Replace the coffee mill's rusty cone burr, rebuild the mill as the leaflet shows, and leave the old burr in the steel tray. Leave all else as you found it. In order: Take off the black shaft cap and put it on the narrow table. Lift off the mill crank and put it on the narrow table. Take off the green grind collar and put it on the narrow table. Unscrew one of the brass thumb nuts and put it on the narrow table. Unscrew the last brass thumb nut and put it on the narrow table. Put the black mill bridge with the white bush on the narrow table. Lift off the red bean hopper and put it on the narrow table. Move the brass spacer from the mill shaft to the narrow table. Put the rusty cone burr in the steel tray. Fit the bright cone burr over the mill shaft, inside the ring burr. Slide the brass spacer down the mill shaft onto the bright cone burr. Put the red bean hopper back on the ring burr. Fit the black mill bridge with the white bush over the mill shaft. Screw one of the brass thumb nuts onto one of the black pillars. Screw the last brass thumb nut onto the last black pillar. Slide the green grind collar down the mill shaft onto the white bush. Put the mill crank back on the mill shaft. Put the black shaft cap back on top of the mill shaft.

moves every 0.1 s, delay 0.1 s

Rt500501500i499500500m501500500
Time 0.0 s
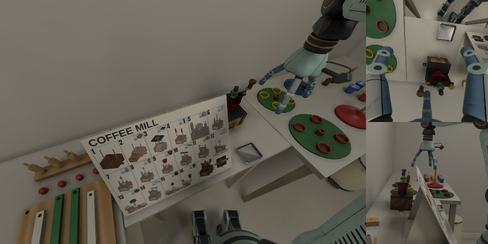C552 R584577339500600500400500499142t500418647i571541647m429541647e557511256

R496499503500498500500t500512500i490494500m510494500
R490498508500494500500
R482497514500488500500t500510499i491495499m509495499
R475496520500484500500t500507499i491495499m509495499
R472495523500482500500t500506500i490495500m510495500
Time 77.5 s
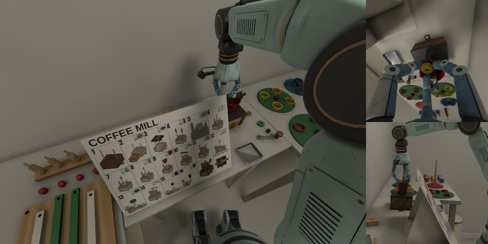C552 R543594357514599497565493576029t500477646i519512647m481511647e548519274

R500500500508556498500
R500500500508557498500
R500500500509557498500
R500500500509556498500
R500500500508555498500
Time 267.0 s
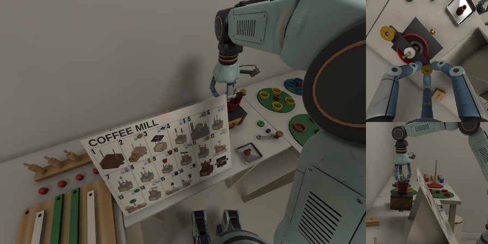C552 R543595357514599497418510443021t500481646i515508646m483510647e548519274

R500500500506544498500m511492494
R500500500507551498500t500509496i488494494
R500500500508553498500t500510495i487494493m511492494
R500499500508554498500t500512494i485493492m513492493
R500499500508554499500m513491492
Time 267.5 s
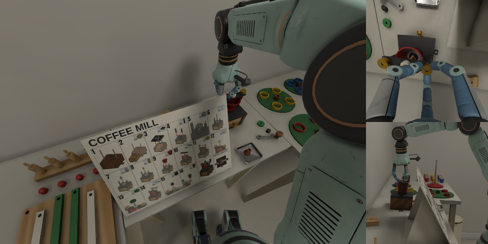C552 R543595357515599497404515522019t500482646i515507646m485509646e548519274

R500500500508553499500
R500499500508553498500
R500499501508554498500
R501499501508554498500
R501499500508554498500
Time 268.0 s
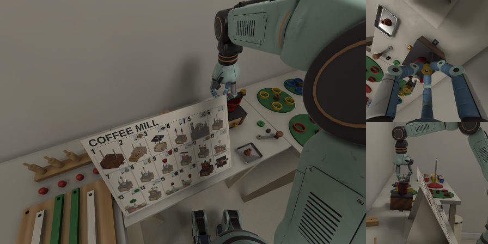C552 R543595357514599497480506598018t500483646i515506645m485510646e548519274

R501499500508553498500i485496493m513489492
R501499500508553499500
R501499500508553499500
R501500500508554498500
R501500500507554498500
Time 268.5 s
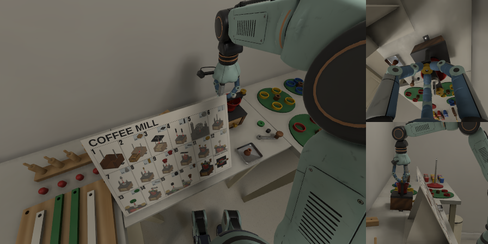C552 R543595357514599498565493576018t500483645i515507645m485510646e548519274

R501499500507553498500i484496492
R501499499508554498500
R501499499508554498500
R500499499508552498500t500510496i482499492m512486491
R500499499506539498500
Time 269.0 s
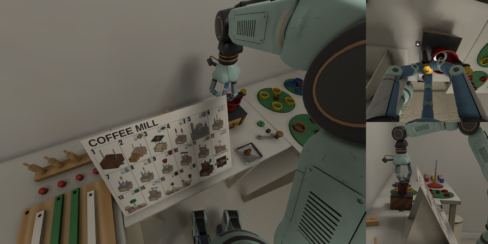C552 R543595357514599497598486485018t500483645i516504645m487512646e548519274

R500499499504526499500i480502492m510483491
R500500500499492500500
Rm509482492
R500500499499493500500
hold
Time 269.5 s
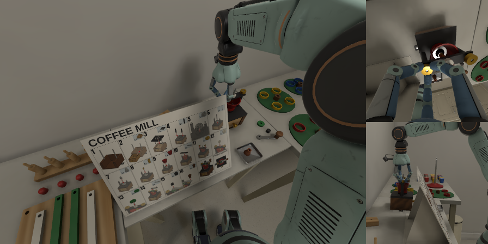C552 R543595357514599498595486471018t500484645i514507645m485510646e548519274

hold
Rt500506497i490498495m508492495
Rt500501499i498500499m501498499
Rt500498500i501501500m498501500
Rt500496500i503502500m497501500
R500492499t500496500i503503500m496502500
R500484500
R500483500i502502500
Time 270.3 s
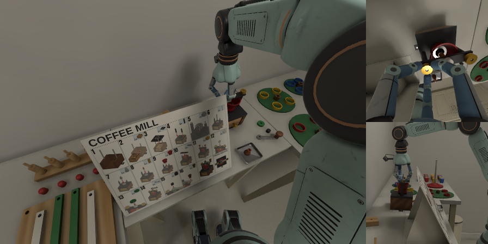C552 R543592357514599498595486471027t500479645i519509646m481512646e548519274

R499487500t500498501i502502500m498500500
R499493500t500498501i502502501
R500498500t500498501i502502501
hold
Rt500499500
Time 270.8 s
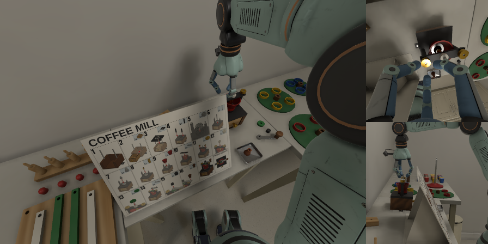C552 R542588357514599498595486471032t500476646i521511647m479512646e548518273

R501499500t500493500i505504500m495503500
R503490500500498500500t500492500i506504500m494503500
R508482500499494501500
R523483499498485502500i503502500
R537491498497476503500
R546503497497470504500
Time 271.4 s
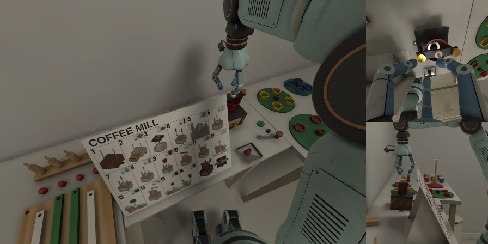C552 R552582357512599498599488493047t500468646i527516647m473515646e551517271

R549515497497468504500
R549523497498468504500
R547528498498469504500
R543532498499471503500
R540536498500473503500
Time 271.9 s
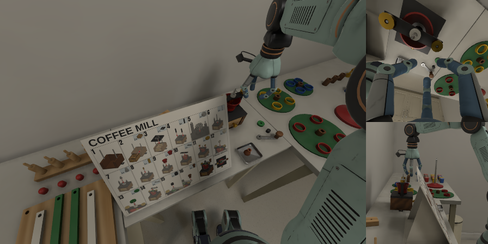C552 R575593355506600499590496544047t500468646i527516647m473515646e558518272

R538539497500474502500
R534541497500476502500
R529543498500480502500
R525545498500483501500
R518543499500487501500
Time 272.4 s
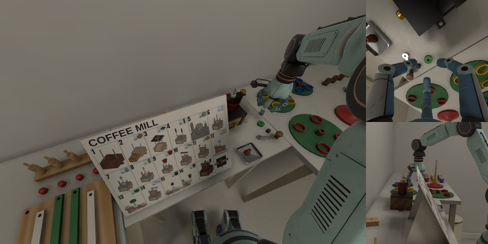C552 R594616354501600500562500578047t500468646i527516647m473515646e566523279

R511538499500492500500
R506528499
R502517499501499500500
R500508500
R500503500500500500500
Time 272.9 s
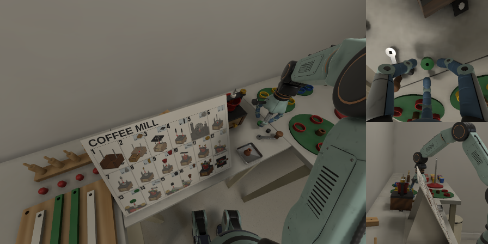C552 R598631354500600500554500584047t500468646i527516647m473515646e569527284

hold
hold
R500505501t500505500i495497500m504498500
R500509501
R499509501m504498500
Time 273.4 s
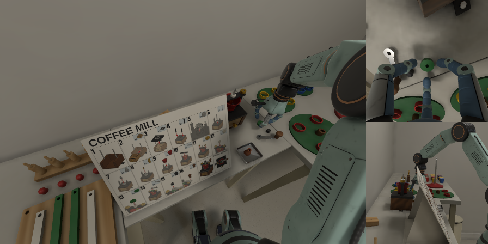C552 R598633354500600500554500584043t500471646i525515647m475515646e569528285

R499507500t500505500i495497500m504498500
R500504500i495497500m504498500
Rt500504500i495497500m504498500
Rt500505500i495497500m504497500
Rt500501500i499500500m500499500
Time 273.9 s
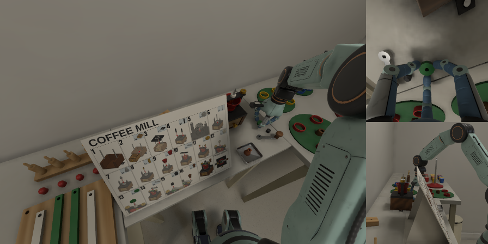C552 R598635355500600500554500584030t500477647i520511647m480512647e570528286

Rt500504498i494497497m505497497
Rt500508496i489494494m511494494
R500500500t500511495i486492493m514492493
R500499500
R500497500
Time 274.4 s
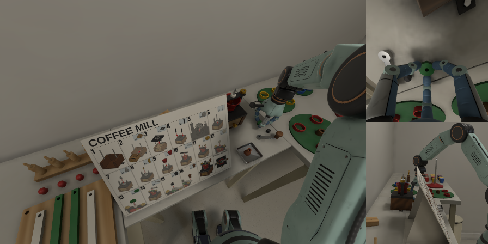C552 R598635354500600500554500584027t500478646i518511646m481511646e569528286

R500494500
R499483500
R496469501
R490458502
R485453503500501500500
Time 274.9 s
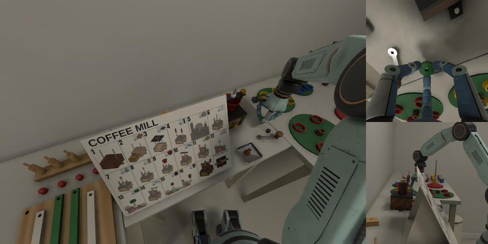C552 R596623355500600500554500584027t500478646i518511646m481511646e567524281

R480452504
R475454505
R471456506500501500500
R468458506499502500500
R465462506499502500500
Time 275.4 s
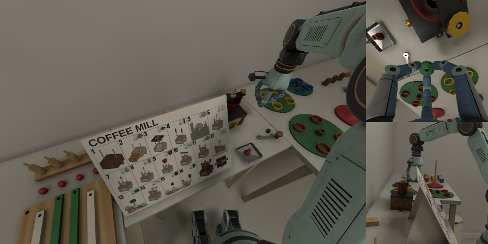C552 R582598357501600500556500583027t500478646i518511646m481511646e561519275

R462464507500502501500
R459467507500502501500
R458473507500502500500
R460484507500502500500
R466495506i488491494
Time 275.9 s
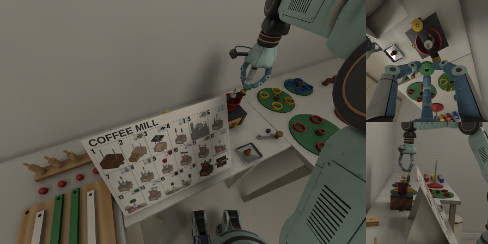C552 R560582361501600500559499581027t500478646i518511646m481511646e555519274

R479505504
R491510502
R498508500
R500503500
hold
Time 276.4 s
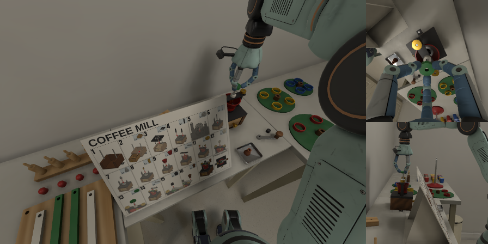C552 R554585362501600500559500580027t500478646i518510646m481511646e553519275

hold
R500501500
hold
R500502500
R500504500
R500505500
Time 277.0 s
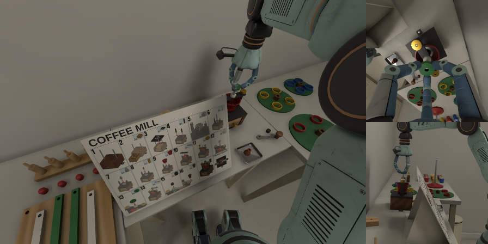C552 R554586362501600500559500581027t500478646i518510646m481511646e553519275

R500505500
R500505500
R500506500
R500506500
R500505500
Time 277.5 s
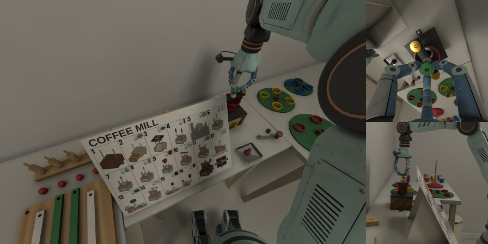C552 R554589362501600500559500581027t500478646i518510646m481511646e553519276

R500505500
R500505500
R500505500
R500505500
R500506500
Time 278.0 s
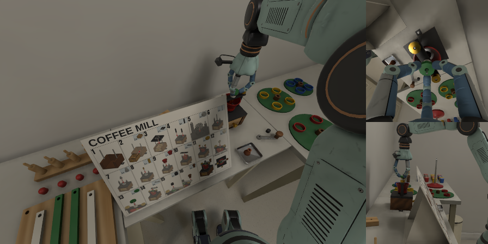C552 R554592362501600500559500581027t500478646i518510646m481511646e553520276

R500506500
R500504500
hold
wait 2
Rt500505498i493496497m506496498
R500501500t500501500i499500500m501500500
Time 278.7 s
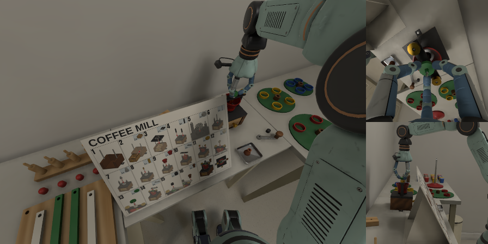C552 R554593362501600500559500581027t500478646i518510646m481511646e553520276

Rt500498500i502501500m498501500
R500499500t500496500i504502500m497502500
R501490500t500496500m497502500
R503480498500498501500
R510473492500491501500t500498500i503502500m498501500
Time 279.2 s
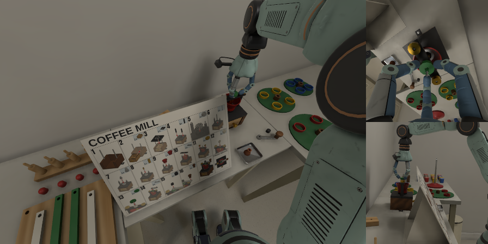C552 R554591362500600500559500581036t500473646i522512646m478513646e553519275

R518472486500484500500
R527487479500475500500t500499500m499500500
R534505473500469500500t500499500m499500500
R536519472500468499500
R534528473500469499500
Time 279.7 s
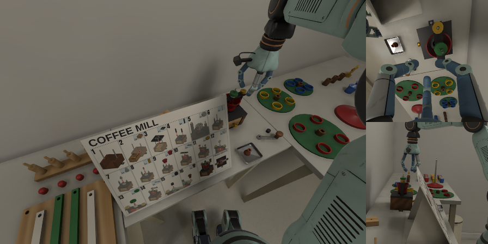C552 R568585351500600501521500598040t500472646i525514646m476514646e556514265

R530535476500472500500
R527539478500475500500
R524541480500477499500
R521543483499479499500
R518545485499483499500
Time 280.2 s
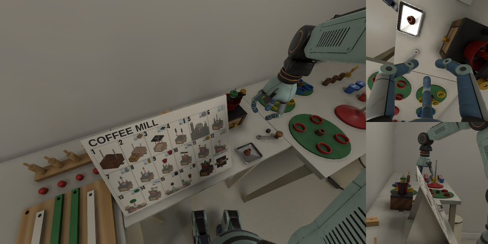C552 R583605339500600501472499596041t500471646i525514646m476514646e559513262

R515546488500486500500
R511543491500490500500
R507537495500494499500
R503526498
R500516498500499500500
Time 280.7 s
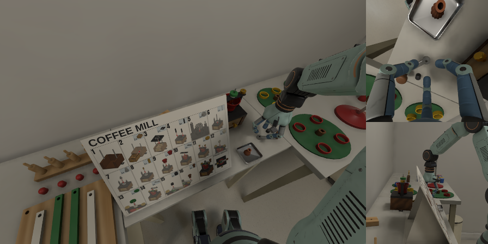C552 R589628334500600500454500589041t500471646i525514646m476514646e562516269

R500507499
R500503500
hold
hold
hold
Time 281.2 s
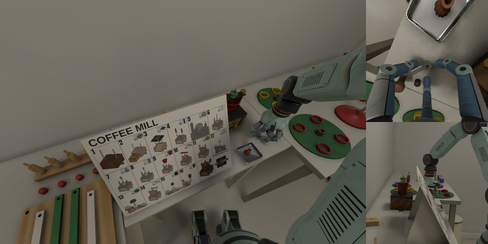C552 R589631334500600500453500588041t500471646i525514646m476514646e563517270

R500504500t500504500i496498500m504498500
R500507500500499500500
R500508500t500504500i496498500m504498500
R500507500t500504500i496498500m504498500
R500505501t500504500i496498500m504498500
R499504501t500504500i496498500m504498500
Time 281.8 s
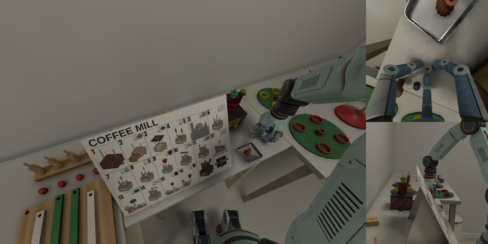C552 R589635334500600500452500588028t500478646i519511646m481511646e563518272

Rt500504500i496498500m504498500
Rt500504500i496498500m504498500
Rt500504500i496498500m504498500
Rt500504500i496497500m504497500
Rt500501500i499499500m501499500
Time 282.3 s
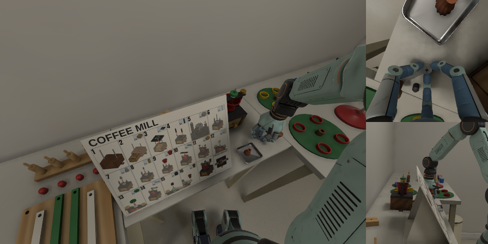C552 R589635335500600500452500588018t500483647i515509647m485509647e563518272

Rt500506497i492495496m508495496
Rt500511494i485491491m515491491
Rt500515492i481489488m519489488
hold
R500498500
R501497500
R500494500
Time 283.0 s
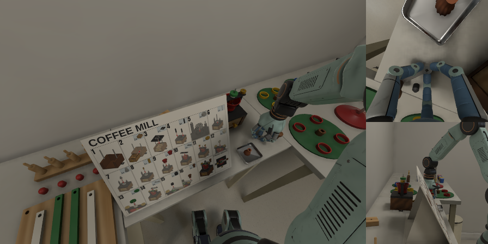C552 R589635334500600500452500588015t500484646i513508646m486508646e563518272

R498483501500499500500
R495471504500498500500
R490461508500496500500
R485455512500495500500
R481455516500494500500
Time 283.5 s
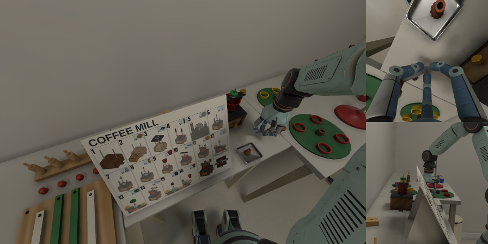C552 R586621337500600500449500586015t500484646i513508646m486508646e560514265

R478457518500492500500
R476458519500491500500
R474459521500491500500
R473462522500491500500
R472464523500490501500
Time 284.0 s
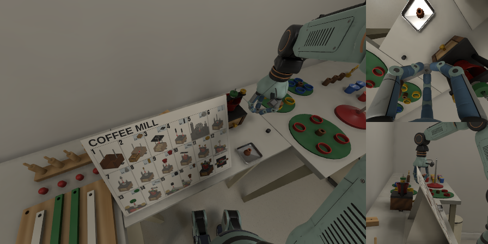C552 R573597347501600500436500577015t500484646i513508646m486508646e556514265

R469466525500490501500
R469471525500490500500
R471481523500490500500
R476492519500491500500
R485502512500495501500
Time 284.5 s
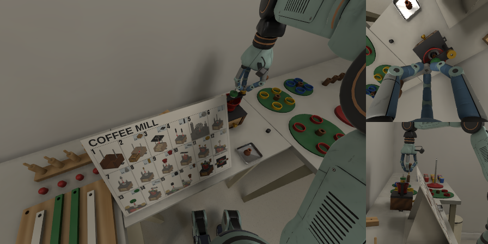C552 R556582360501600500422501562015t500484646i513508646m486508646e554518274

R493508505500498501500
R499507501
R500503500
R500501500501500500500
R500500500
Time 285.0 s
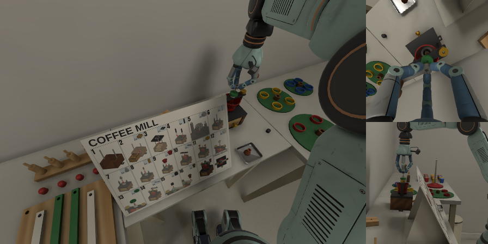C552 R554585362500600500421500561015t500484646i513508646m486508646e553519275

hold
hold
hold
R500501500
R500502500500499500500
R500503500
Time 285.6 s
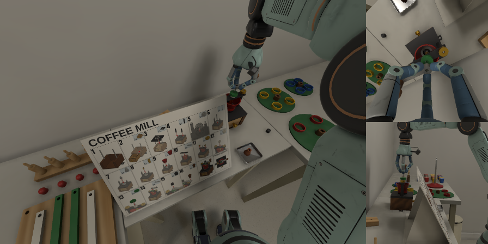C552 R554585362500600500420500560015t500484646i513508646m486508646e553519275

R500504500
R500505500
R500505500
R500505500
R500505500
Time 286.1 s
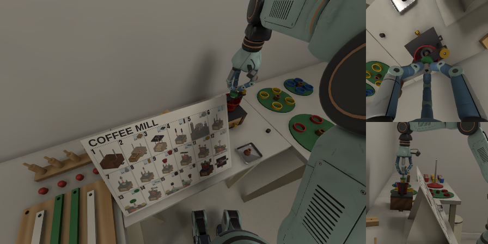C552 R554588362500600500420500560015t500484646i513508646m486508646e553519275

R500505499
R500505499
R500505500
R500505500
hold
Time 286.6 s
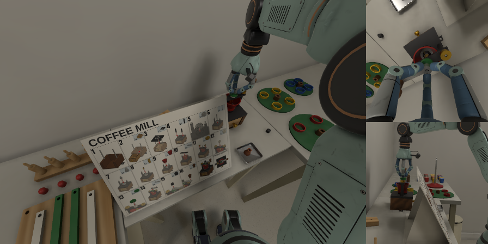C552 R554591362500600500420500560015t500484646i513508646m486508646e553519275

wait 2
R500501500t500507497i491495495m509494495
Rt500499500i499500500m501500500
Rt500498500i502501500m498501500
R500498500t500496500i504502500m497502500
R501489500t500494500i506504500m495503500
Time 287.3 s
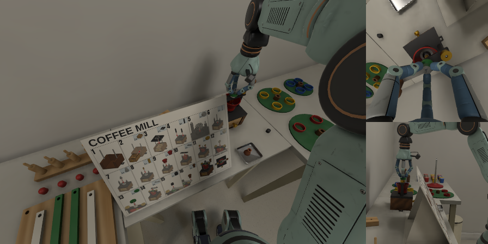C552 R554591362500600500420500560021t500481646i515509646m484510647e553519275

R505479498500499500500t500494500i506503500m495503500
R515473494500497500500t500497500
R527474490500494500500m498501500
R539489486500492500500
R546506483500490500500
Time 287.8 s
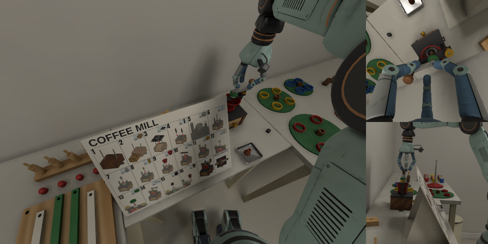C552 R565580358500600501416499554032t500476646i521512646m479512647e556517271

R546520483499490500500
R543528484500491499500
R541534485500491499500
R538537485500492499500
R534541487500493499500
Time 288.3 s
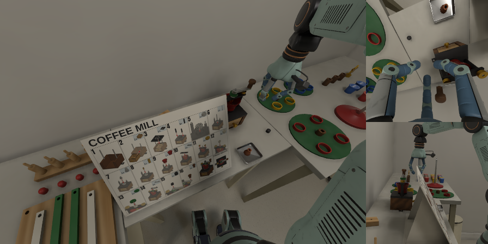C552 R589596349500600500407499538032t500476646i521512646m479512647e561516268

R530543488500494500500
R527546489500494500500
R523547491500495499500
R516545494500496499500
R510540496
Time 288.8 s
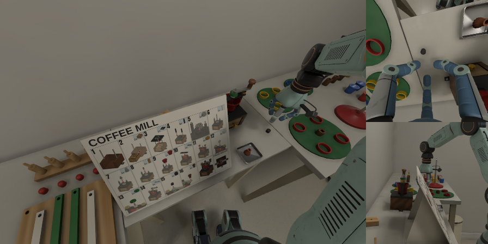C552 R602620344499600500404499528032t500476646i521512646m479512647e567520274

R505529498
R501517499
R500508499
R500503500
hold
